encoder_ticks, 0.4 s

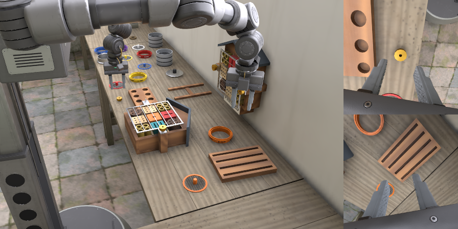R joints 97 8 -127 56 -62 25 -97, 661 -196 1049, 0 0 -100, 85 -52 0, 40. L joints 71 58 -123 124 -51 -34 54, 290 364 882, 0 0 -100, -100 6 0, 46. Torso joints 897. Base. Camera 231 -1013 1585, 19 82 -54, 97 -23 0
3152,2143,601,2680,1338,2337,942,40,2855,2709,649,3459,1467,1660,2657,46,897,0,0,2048

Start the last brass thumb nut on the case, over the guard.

3151,2142,600,2677,1338,2339,941,40,2781,2682,655,3375,1547,1652,2584,46,897,0,0,2048
